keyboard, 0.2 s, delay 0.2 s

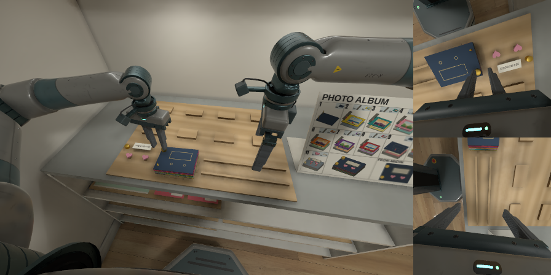R 159 364 292, 0 100 1, 28 -1 96, 128. L -187 459 385, 0 100 0, -96 0 29, 35. Base. Head 9 47. Camera 531, 0 73 68, 100 0 0

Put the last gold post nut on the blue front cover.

R> a1 L> a52 f2 w12 q18 z4
